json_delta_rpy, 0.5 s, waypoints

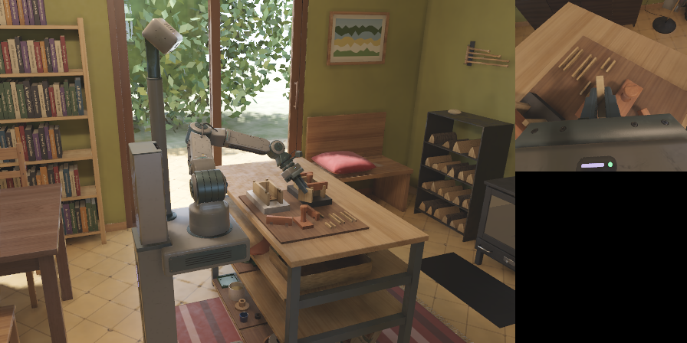R 540 222 148, 45 -52 -72, -76 -65 0, 11. Base. Camera -319 -1431 863, 34 88 -32, 94 -35 1

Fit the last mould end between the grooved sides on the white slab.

{"arm": {"position": {"x": -57.8, "y": 97.0, "z": 28.1}, "rotation": {"roll": 0.1, "pitch": -0.1, "yaw": 32.7}, "grip": 0.00}}
